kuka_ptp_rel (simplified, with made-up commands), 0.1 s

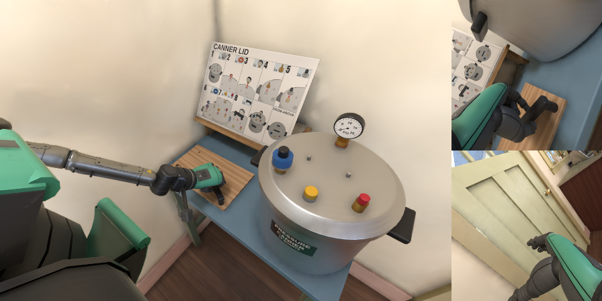R joints -35 0 41 140 31 -20 78, 365 -452 282, 96 22 -16, 23 -97 6, 96, tips 15 -12 123, 21 106 124, 4 106 125, -13 107 122, -28 104 102. L joints 106 93 -148 119 -22 -19 75, 399 363 51, 31 19 -93, -84 51 -17, 10, tips 15 -28 124, 15 -64 126, 6 -43 74, -10 -41 66, -22 -39 59. Torso joints 249. Base. Head 38 38. Camera 120 53 606, 55 48 -68, 61 -79 -7

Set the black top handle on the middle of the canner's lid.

L: GRIP(0.0)
L: SET_thumb({thumb_x 0.5, thumb_y 1.1, thumb_z 0.1})
